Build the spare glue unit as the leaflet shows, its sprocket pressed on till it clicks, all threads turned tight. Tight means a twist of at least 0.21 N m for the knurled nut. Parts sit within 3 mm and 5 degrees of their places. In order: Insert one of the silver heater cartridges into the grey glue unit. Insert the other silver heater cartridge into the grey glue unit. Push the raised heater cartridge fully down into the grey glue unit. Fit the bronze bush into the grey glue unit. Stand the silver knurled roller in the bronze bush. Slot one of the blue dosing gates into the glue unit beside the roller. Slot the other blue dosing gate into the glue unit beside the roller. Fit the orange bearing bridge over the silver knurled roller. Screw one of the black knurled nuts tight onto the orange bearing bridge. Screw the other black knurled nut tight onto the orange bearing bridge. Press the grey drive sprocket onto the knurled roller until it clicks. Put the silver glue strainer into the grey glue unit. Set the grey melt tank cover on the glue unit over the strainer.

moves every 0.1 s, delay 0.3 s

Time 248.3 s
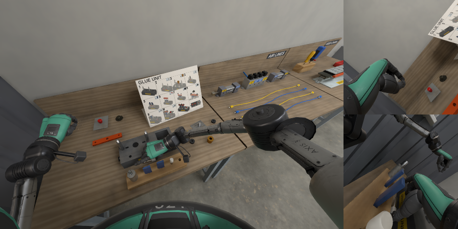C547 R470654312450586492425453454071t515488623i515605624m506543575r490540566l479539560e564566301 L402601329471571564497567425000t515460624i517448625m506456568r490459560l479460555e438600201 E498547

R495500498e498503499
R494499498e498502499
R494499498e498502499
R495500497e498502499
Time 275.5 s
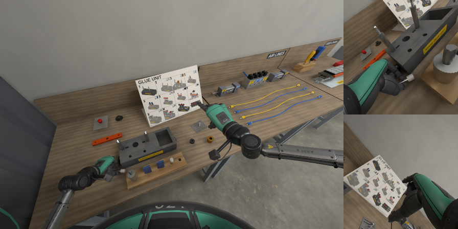C547 R536600343485571569453433558071t515488623i515605624m506543575r490540566l479539560e625548262 L434661303518598500503500400002t515466624i516443626m506456567r490458559l478459553e429596197 E498547

L500491500
L500489500
L500485500
L500477499
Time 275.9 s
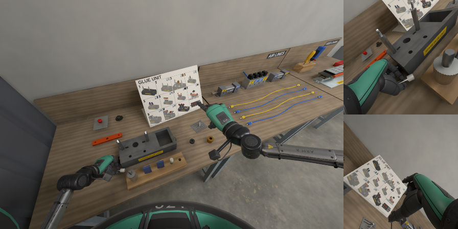C548 R536600343485571569453433558071t515488623i515605624m506543575r490540566l479539560e625548262 L434659303518598500503500400001t515466624i516443626m506456567r490458559l478459553e429596196 E498547

L500470499
L500466500t502493498i501505498r500500501
L500467500
L500474500t502492498i501507498
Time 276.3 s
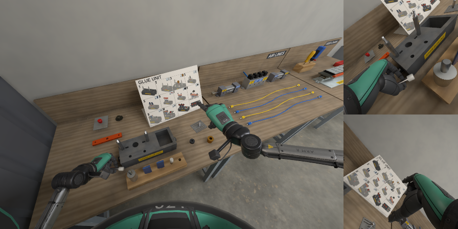C548 R536600343485571569453433558071t515488623i515605624m506543575r490540566l479539560e625548262 L434652303518598500503500400001t515466624i516443626m506456567r490458559l478459553e428595195 E498547

L500482500t501491498i501509498m500500499r500500499
L500490500t501490497i501510497m500500498r499499498l500499499
Lt501490497i502512496m500500497l500499498
Lt501489496i502513495r500499498
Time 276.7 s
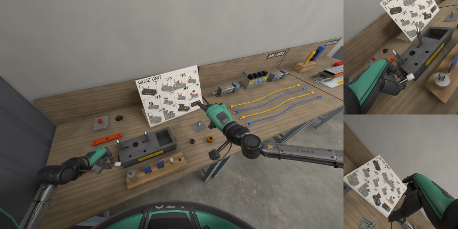C547 R536600343485571569453433558071t515488623i515605624m506543575r490540566l479539560e625548262 L434638303518598500503500400001t516465624i516442626m506456567r490458559l478459553e426594195 E498547

Lt501488496m500499498r500499498
Li502512496
hold
hold
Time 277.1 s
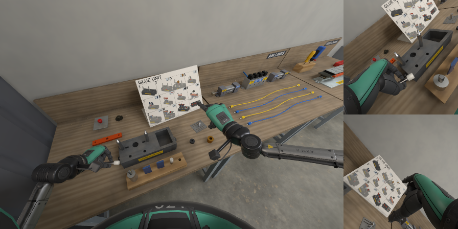C547 R536600343485571569453433558071t515488623i515605624m506543575r490540566l479539560e625548262 L434636303518598500503500400001t516465624i516443626m506456564r490458557l478458552e425594195 E498547

hold
hold
hold
hold
hold
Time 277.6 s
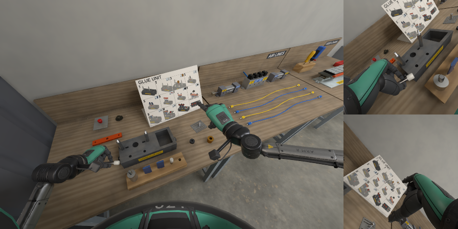C547 R536600343485571569453433558071t515488623i515605624m506543575r490540566l479539560e625548262 L434636303518598500503500400001t516465624i516443626m506455563r490457556l478458551e425594195 E498547

hold
L504490504500500499500
L508479508500500498500e501506511
L513469512500501497500e499509519
L517462515499501496500t500491497i501509497
L519456518499501495500t500494498i501506498m500501501
L519454519499501495500m500501502r500501502l501501501
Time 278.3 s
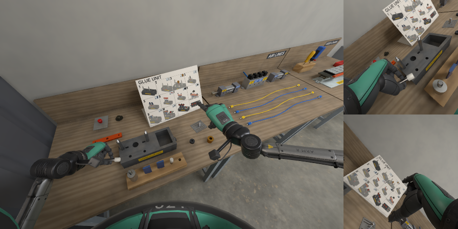C547 R536600343485571569453433558071t515488623i515605624m506543575r490540566l479539560e625548262 L437628307520598500503500400001t516465624i516443626m506455563r490457556l478458551e425596199 E498547

L519454519499501495500l501501502
L520455519500501494500m500500502r500501502
L522460521500501494500t500493498i501508498m500500501
L525468524499501493500t500492498i501509497
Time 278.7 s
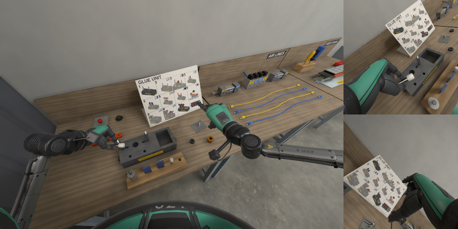C548 R536600343485571569453433558071t515488623i515605624m506543575r490540566l479539560e625548262 L445611314526596499501498400001t516465624i516442626m506455565r490458557l478459552e422600211 E498547

L529479528499501492500t501491498i502511497m500500499r500499499l500499499
L533488532500501491500t501490497i502512496m500500498r500499498
L537496535500501490500i502510497l500499498
L538501536500502490500i502511496m500500498
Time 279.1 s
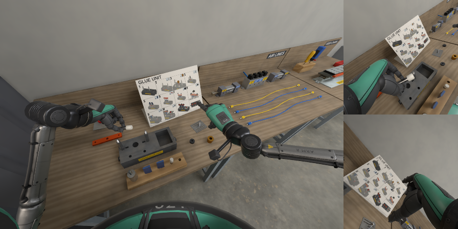C547 R536600343485571569453433558071t515488623i515605624m506543575r490540566l479539560e625548262 L455595324536593498499498400001t515465624i516443626m506456566r490458559l479459553e421602233 E498547

L539505536500502490500t501488496i502512496r500500499e518497526
L538508536500501490500i502513495e513495523
L535509534500501490500e506494521
L531510530501501491500e503494518
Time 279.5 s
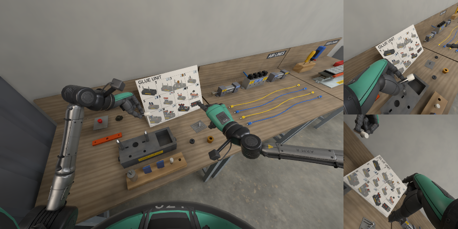C548 R536600343485571569453433558071t515488623i515605624m506543575r490540566l479539560e625548262 L474594341550587495496497400001t515465624i516443626m506455563r490457557l478458551e430601252 E498547

L524508522501500493500e505496513
L517505515501500495500e503496509
L509503507e499497504
hold
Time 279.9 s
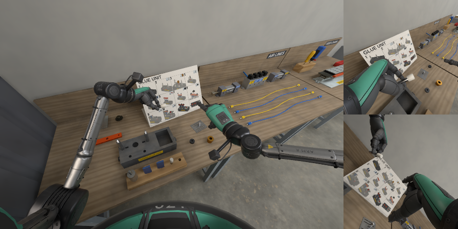C548 R536600343485571569453433558071t515488623i515605624m506543575r490540566l479539560e625548262 L487597354560580494494497400001t515465624i516443626m506455563r490457556l478458551e433598261 E498547

L499501500t501490497i501511497
Lt501494498i500507498
Li500506498m500500501r500500501l500500501
Lm500500503r500501502l501501502
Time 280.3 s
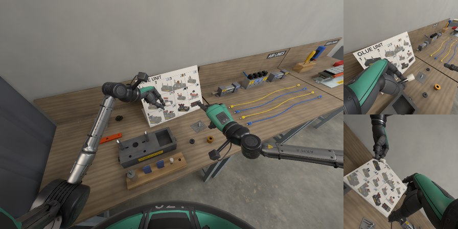C547 R536600343485571569453433558071t515488623i515605624m506543575r490540566l479539560e625548262 L490598356562579494493498400001t515465624i516443626m506455563r490457556l478458551e432598262 E498547

hold
Li501507498
hold
hold
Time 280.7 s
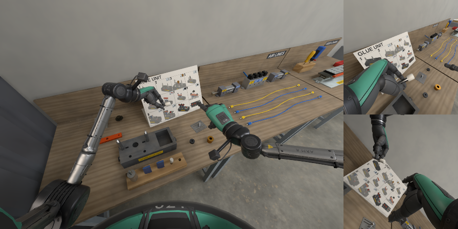C548 R536600343485571569453433558071t515488623i515605624m506543575r490540566l479539560e625548262 L490598356562579495494498400001t515465624i516442626m506456565r490458558l478459552e432598262 E498547

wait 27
R498497501498501503500t500511502i500495502
R496493502496502506500t500517502i500489502
R495490503494504510500t500517501i500489501
R494488504493505512500t500512500i500488500
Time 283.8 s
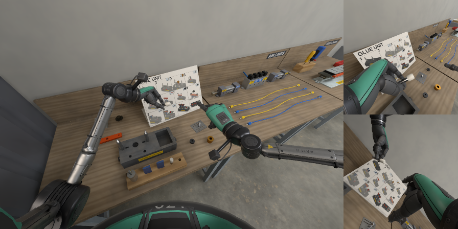C547 R536600343485571569454433559071t515488623i515605624m506543575r490540566l479539560e625548262 L490598356562579495494498400001t515465624i516442626m506455566r490458558l479459553e432598262 E498547

R493486504492506514500t500511500i500491500
R492485504491507515500t500513500i500489500 Lt500495499m500500501r500500501l500500501
R491485504491507515500t500514500i500489500
R492486505491506515500i500490500
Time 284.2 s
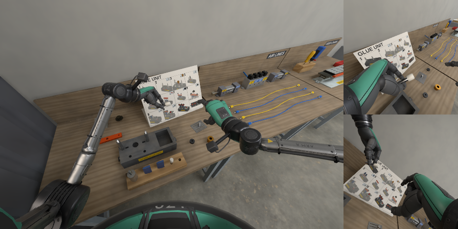C547 R533595344476575562471434569043t515508624i515589626m506543575r490540566l479539560e625547264 L490598356562579495494498400001t515465624i516442626m506455566r490458558l479459553e432598262 E498547

R492488505491506515500t500502500i500489500e497496509
R492489505490506515500t500501500i500495500
R492490504490506514500t500498500
R493492504489507514500t500505499i500495499m500500499r500500499l500500499
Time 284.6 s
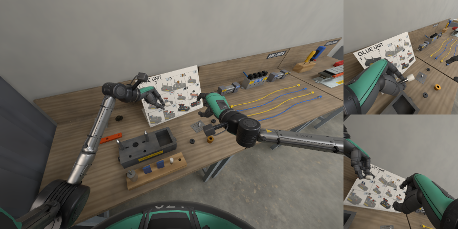C547 R529590345466577554490440579024t515521624i515578626m506543575r490540566l479539560e624547266 L490598356562579495494498400002t515466624i516443626m506456567r490458559l478459554e432598262 E498547

R492494505489507514500t500501500i500498500m500501500r499500500l501500500
R492496505489506513500t500503499i500496499r500500499
R493498505488506512500t500500501i500501500r500500501
R493500505488506512500
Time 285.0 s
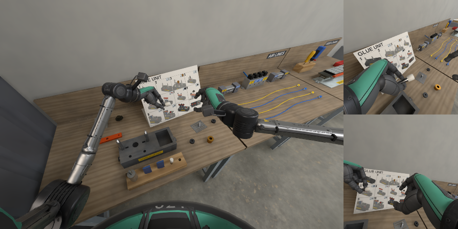C548 R525586347454577545510454588021t515522624i515572625m506543574r490540566l478539559e622546270 L490598356562579495494498400002t515466624i516443626m506455567r490458559l478459554e432598262 E498547

R492500504488506513500t500499500i500501500
R492500504488506513500
R492500505487506512500m500499500 Lt502494498
R492501505487506512500
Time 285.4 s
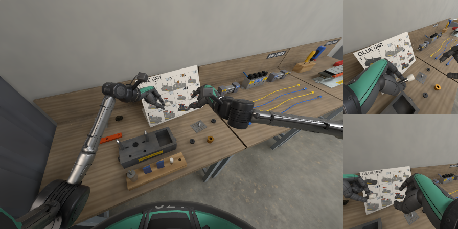C548 R521586349444574536525473593020t515522625i515571625m506544574r490540566l479539560e620547273 L490598356562579495494498400002t515466624i516443626m506455567r490458559l478459554e432598262 E498547

R492502505487506512500
R492503504486505511500e494498509
R493503504486505511500e494497509
R493503505486505511500
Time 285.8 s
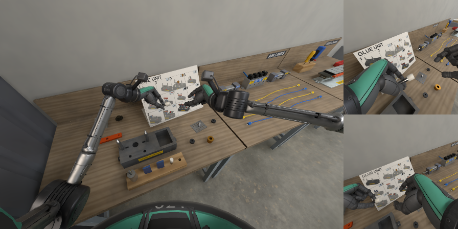C548 R517586351432569526537501593020t515522624i515571625m506543575r490540566l479539560e617548278 L490598356562579495494498400001t516466624i516443626m506455567r490458559l478459554e432598262 E498547

R492505505485505510500
R491504505485504510500
R492505505485504510500
R492505504485504510500
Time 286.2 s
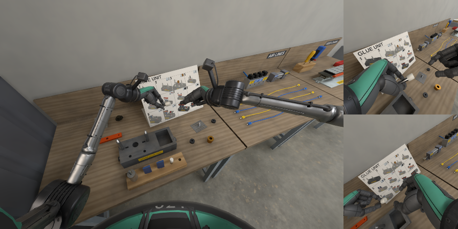C548 R513588352424563518541525588020t515522624i515571625m506543574r490540566l479539560e615547281 L490598356562579495494498400001t516466624i516443626m506455567r490458559l478459554e432598262 E498547

R493505504487504509500
R494504503488504508500
R495503502490503507500
R496502502494502505500
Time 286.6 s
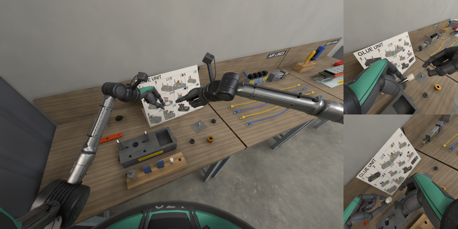C548 R509589353417555509541550577020t515522624i515571625m506543574r490540566l479539560e612548284 L490598356562579495494498400001t516466624i516443626m506455567r490458559l478459554e432598262 E498547

R498501501497501502500 Lt500494499
hold
hold
hold
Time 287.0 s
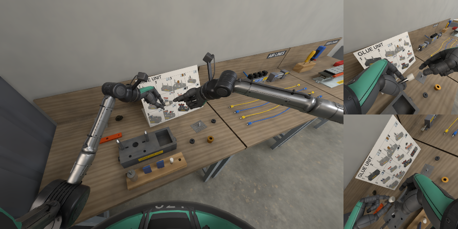C548 R507591354413548506539562568020t515522624i515571625m506543574r490540566l479539560e610549286 L490598356562579495494498400001t516466624i516443626m506455567r490458559l478459554e432598262 E498547

hold
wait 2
R494501498
R488503497
R486504497
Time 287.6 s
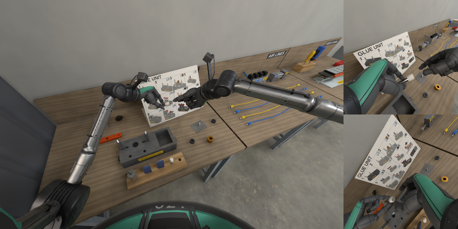C548 R507591354413548506539563567020t515522624i515571625m506543574r490540566l479539560e610549286 L490598356562579495494498400001t515466625i516443626m506455567r490458559l478459554e432598262 E498547

R487505499501500500500e492501507
R488505500
R489505501
R490506501
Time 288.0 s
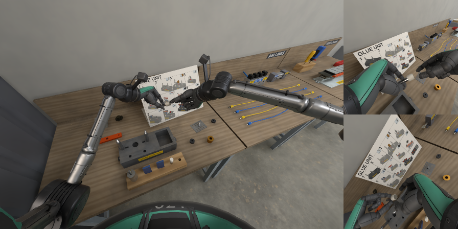C548 R503592353413548506539563567020t515522624i515571625m506543574r490540566l479539560e607551288 L490598356562579495494498400001t515466625i516443626m506455567r490458559l478459554e432598262 E498547

R491505501
R494503500
hold
hold
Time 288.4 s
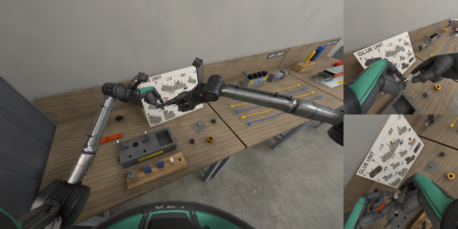C548 R498595354413548506539562568020t515522624i515571625m506543574r490540566l479539560e603552291 L490598356562579495494498400001t515466625i516443626m506455567r490458559l478459554e432598262 E498547

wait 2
Rt500502500i500499500
R500499500499500500500t500504500i500496500
hold
Rt500504500
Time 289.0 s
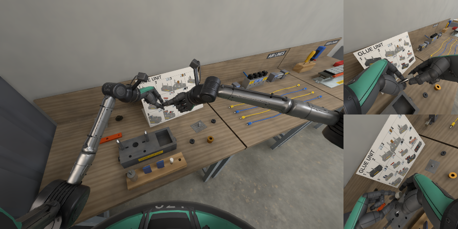C548 R497595354413548506539562568020t515522624i515571625m506543574r490540566l479539560e603553291 L490598356562579495494498400001t515466625i516443626m506455567r490458559l478459554e432598262 E498547

Rt500503500i500496500
Rt500503500
Rt500503500i500496500
Rt500503500i500496500
Rt500503500i500496500
Rt500503500i500496500
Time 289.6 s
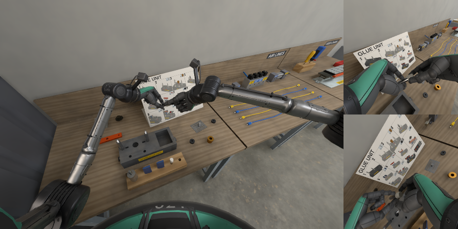C548 R497595354413548506539563567012t515528624i516566625m506543574r490540566l479539560e603552291 L490598356562579495494498400001t515466625i516443626m506455567r490458559l478459554e432598262 E498547

Rt499503500i500496500
Rt500504500i500501500
Rt500503499i500495499m500500499r500500499l500500499
Rt501508498i502490497m500500497r500500497l500500498
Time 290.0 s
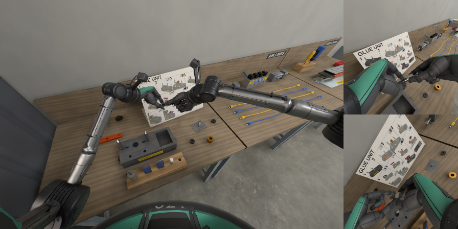C548 R497595354413548506539563567007t516531624i516562625m506543574r490540566l479539560e603552291 L490598356562579495494498400001t515466625i516443626m506455567r490458559l478459554e432598262 E498547

Rt501512496i502484495l500500497
Ri502486495m500500497r500500497
Rt501514496i502486495m500500497r500500497l501500497
Rt501512497i502488496m500500497r500500497
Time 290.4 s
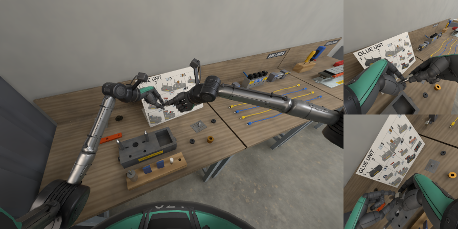C548 R497595354413548506539563567005t515532624i516561625m506543573r490540565l479539559e603552291 L490598356562579495494498400002t515466625i516443626m506455567r490458559l478459554e432598262 E498547

Rt501507498i501493498m500500497r500500497l501501498
Rt501506498i501494498m500500497r500500497l500500498
Rm500500497r500501498l500501498
Rm500500497
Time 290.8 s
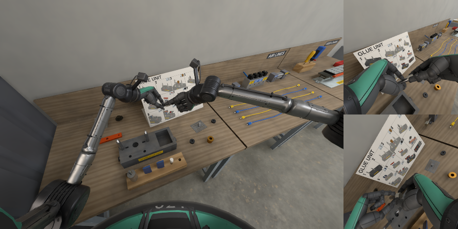C548 R497595354413548506539563567004t515532624i516560625m506543570r490540562l479539556e603552291 L490598356562579495494498400002t515466625i516443626m506455567r490458559l478459554e432598262 E498547

Rm500501498l500501499
Rr499501499
Lt501496499i501503499
Lt500499500i500501500
Lt500501500i500499500
Lt500502500i500499500
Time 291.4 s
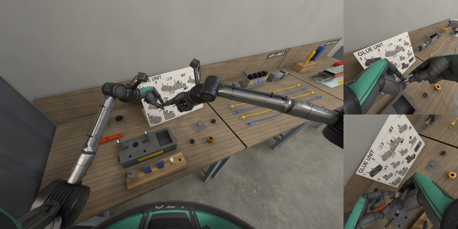C548 R497595354413548506539563567005t515532624i516561625m507544565r490541558l479541553e603552291 L490598356562579495494498400002t515466625i516443626m506455567r490458559l478459554e432598262 E498547

Lt500502500i500498500
Lt500503500i499497500
Lt500507500i499491500m500500502r500500502l500500502
Li499492499r500501504
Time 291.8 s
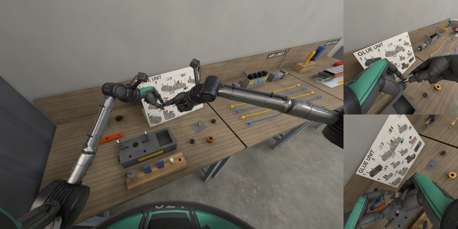C548 R497595354413548506539563567005t515532624i516561625m507544565r490541558l478541553e603552291 L490598356562579495494498400004t515468625i516441626m506455567r490458559l478459554e432598262 E498547

Lt501504499m500500502r500501505l500500503
Lt501500500m500500502r500502503
Lm500500502r500500502
Lm500500502r500500502l500500501
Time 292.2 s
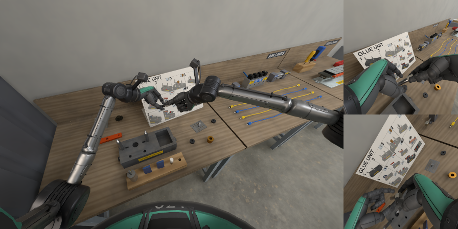C548 R497595354413548506539563567005t515532624i516560625m507544565r490541558l478541553e603552291 L490598356562579495494498400014t514474625i515434626m507455569r490459562l478459556e432598262 E498547

L497496500i500501500m500500502
L491488501i500501500m500500502
L484479501l500501501
L477472501m500500502l501502502
L471471500502499503500l501501502
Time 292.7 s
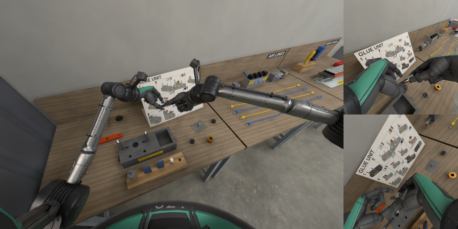C548 R497595354413548506539563567005t515532624i516560625m507544565r490541558l478541553e603552291 L489597356562579495494498400014t515473625i515433625m507456571r490460566l478459558e432598262 E498547

L468478497506497507500
L466486495509496511500m499501501
L466490493510495513500
L466492492510495513500
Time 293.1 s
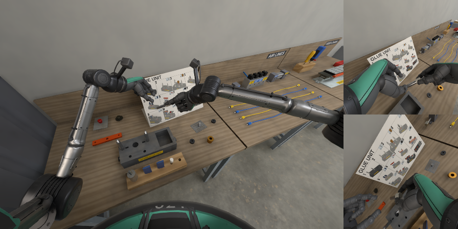C548 R497595354413548506539563567005t515532624i516560625m507544565r490541558l478541553e603552291 L478586356559581498495501400014t515473625i515433625m507456573r490460566l479461560e427595265 E498547

L465493492511495513500
L464493493511495513500
L464493493511495513500
L463493492511495514500
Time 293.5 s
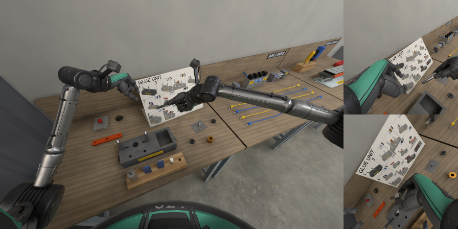C547 R497595354413548506539563567005t515532624i516560625m507544565r490541558l478541553e603552291 L462582354542589514501515401013t515473625i515433625m506457574r490460566l479461560e418594260 E498547

L461492492511494514500
L460492492511494513500
L460493492511495513500
L458493492511495513500
